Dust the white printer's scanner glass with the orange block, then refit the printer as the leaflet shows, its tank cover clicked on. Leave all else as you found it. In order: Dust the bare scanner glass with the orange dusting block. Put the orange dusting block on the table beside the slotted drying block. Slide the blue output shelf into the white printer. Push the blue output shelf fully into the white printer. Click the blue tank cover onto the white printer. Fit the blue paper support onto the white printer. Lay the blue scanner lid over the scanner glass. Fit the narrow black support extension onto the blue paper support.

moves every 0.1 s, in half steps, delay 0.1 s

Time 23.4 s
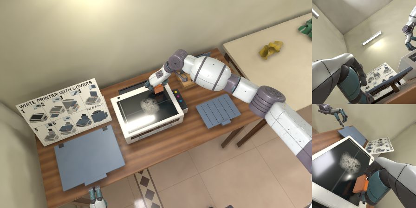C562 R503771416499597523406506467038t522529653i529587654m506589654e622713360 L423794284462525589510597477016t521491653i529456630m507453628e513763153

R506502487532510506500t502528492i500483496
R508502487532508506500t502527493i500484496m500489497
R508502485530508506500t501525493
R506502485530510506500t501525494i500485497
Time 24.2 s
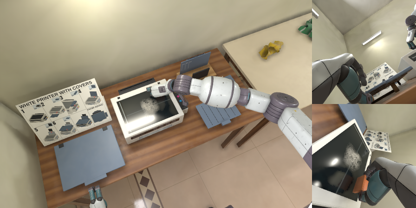C562 R505772412498578562402510485039t522528653i529586655m506588654e640722357 L422794284462526589510597476016t521491653i529456630m507453628e513763153

R506508487530510504500
R505506489532510506500
R505506489532510506500
R506508487532510504500t501526494m500489497
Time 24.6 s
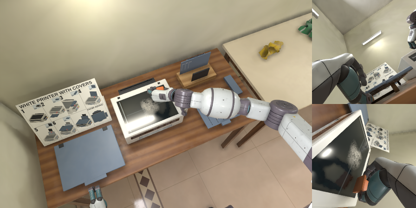C562 R506772410501563578401508494039t522528653i530586654m506588654e643730352 L422794284462526589510597476016t521491653i529456630m507453628e513763153

R505506489532510504500
R505506489534510504500
R505506491534510504500
R505508489532510504500
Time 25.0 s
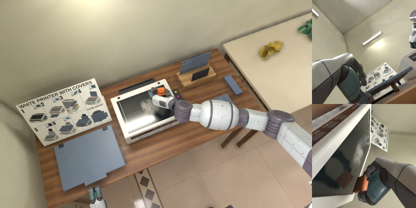C562 R508772408505544589400505503039t522528653i530586654m506588654e644740344 L422794284462526589510597476016t521491653i529456630m507453628e513763153

R505508491532510504500
R503508490528510503500e492530471
R503506492522508503500t500525494e491520479
R500500496514504502500
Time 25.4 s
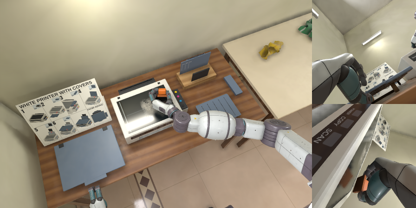C562 R509773407510526596401501510039t522528653i530586654m506588654e642748337 L422794284462526589510597476016t521491653i529456630m507453628e513763153

R500502498
hold
hold
R498508500
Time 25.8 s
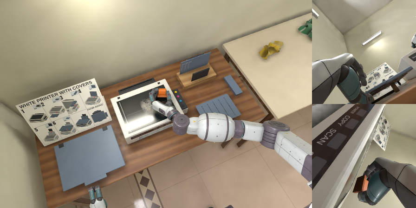C562 R509773406511522597401500511039t521528653i530586654m506588654e642749335 L422794284462526589510597476016t521491653i529456630m507453628e513763153

R498514500
R496518498
R496512500
R498508500
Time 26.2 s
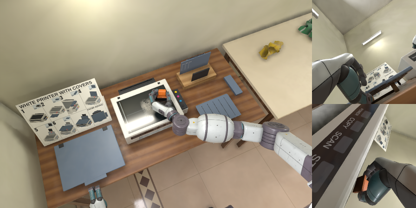C562 R508775406511522597401500511039t521528653i530586654m506588654e641750334 L422794284462526589510597476016t521491653i529456630m507453628e513763153

hold
hold
Rt500513498i500493499m500494499
Rt500499500i501500500m500499500
Ri500501500m500501500
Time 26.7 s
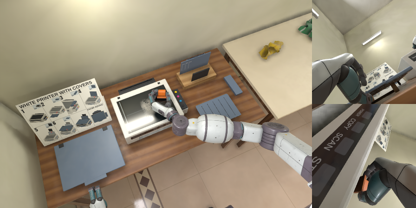C562 R508775406511522597401500511039t521528653i529586654m506588654e641750334 L423794284462526589510597476016t521491653i529456630m507453628e513763153

hold
Rt500501500i500501500m500502500
Rt500500499i500501500
Rt500496500i500505500m500505500
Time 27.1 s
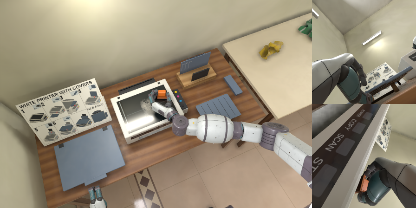C562 R508776406511522597401500511043t521525653i529588654m506590654e641750334 L422794284462526589510597476016t521491653i529456630m507453628e513763153

R500500500t500491500i501511500m500508500
Rt500489500i501513500m500511500
Rt500489500i500512500m500511500
hold
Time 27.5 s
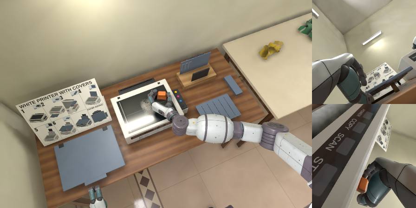C562 R508776406511522597401500511059t521518653i530598654m506598654e641750334 L422794284462526589510597476016t521491653i529456630m507453628e513763153

hold
hold
hold
R500494500498502504500
R500482500493508509500
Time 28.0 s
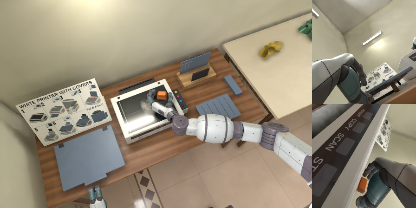C562 R508776406511522597401500511073t521511653i530605654m506605654e641750334 L422794284462526589510597476016t521491653i529456630m507453628e513763153

R498472500490512515500
R498466500487514521500
R498464502485516522500
R498462502483516522500
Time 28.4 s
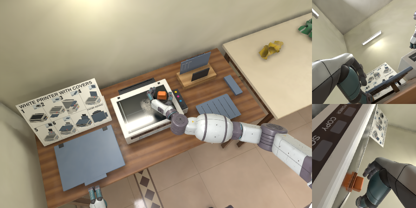C562 R508771406515530594402491519073t521511653i529605654m506605654e639752332 L422794284462526589510597476016t521491653i529456630m507453628e513763153

R498468502483516524500e479506491
R500480500483518526500e480510485
R500488500482520528500e474516479
R500492500482520528500e473518476
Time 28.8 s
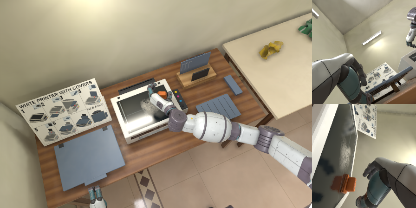C562 R508766406520544587408478532073t521511653i529605654m506605654e635753330 L422794284462526589510597476016t521491653i529456630m507453628e513763153

R500492500483520526500
R500492500483520526500
R500490500482520528500
R500494500482520528500
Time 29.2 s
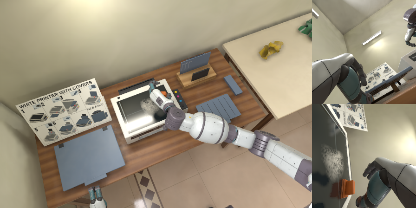C562 R508764406521560578420466548073t521511653i529605654m506605654e629757325 L422794284462526589510597476016t521491653i529456630m507453628e513763153

R500492500482520528500
R502492500483520526500
R502492498482520528500e476508481
R502494500480520528500e481504488
